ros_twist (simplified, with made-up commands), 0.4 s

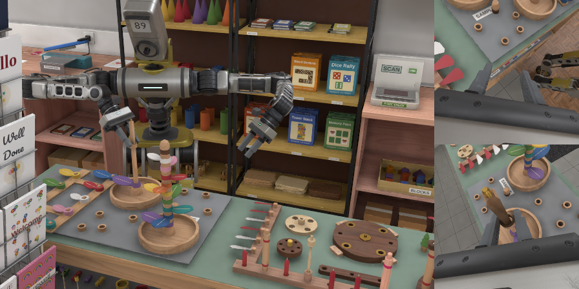R 467 -33 1089, 45 57 -69, 78 -62 -1, 26. L 405 358 1026, 25 -63 -73, -93 -36 -1, 52. Base. Camera 2018 259 1800, -91 0 -42, 0 100 0

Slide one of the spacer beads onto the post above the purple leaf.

right_twist: {linear: {x: 0.000, y: 0.000, z: -0.210}, angular: {x: 0.00, y: 0.00, z: 0.00}}
right_gripper: {position: 0.000}
left_twist: {linear: {x: -0.134, y: 0.112, z: -0.083}, angular: {x: 0.01, y: -0.01, z: -0.10}}
left_gripper: {position: 0.052}
cmd_vel: {linear: {x: 0.000, y: 0.000}, angular: {z: 0.000}}
